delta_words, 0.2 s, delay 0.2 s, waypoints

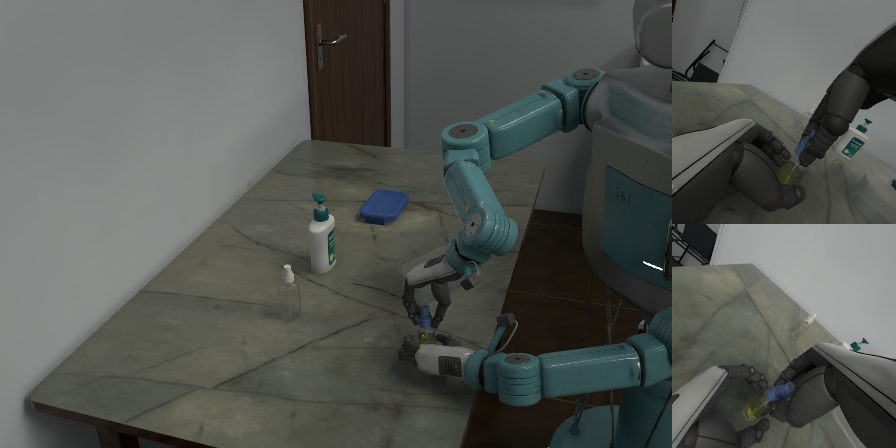R 131 783 1125, 0 100 0, -86 0 51, 16, tips 15 30 124, 21 63 126, 4 60 124. L 130 828 1119, -12 31 94, 99 0 13, 39, tips 15 -19 124, 21 -74 126, 5 -73 125. Camera 866, -2 46 89, 100 4 0

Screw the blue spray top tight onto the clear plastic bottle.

R away 2 tipnear 1 close 14t503515496i499488496m500497499 L down 1 tipnear 1 open 3t500502500i500499500m500499500
